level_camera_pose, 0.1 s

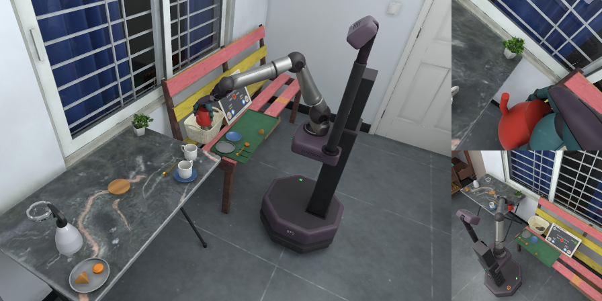R -59 870 1390, 0 100 0, -89 0 46, 78, tips 15 0 125, 21 92 126, 4 93 125, -13 88 122, -27 89 109. Base. Camera 1771, 4 62 79, 100 -7 0
R485718597500600500411500546078t500500500i500500500m500500500r500500500l500500500 B500500500

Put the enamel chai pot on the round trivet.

R485717597500600501411500546063t500515501i500493500m500495500r500498500l500501500 B513549499
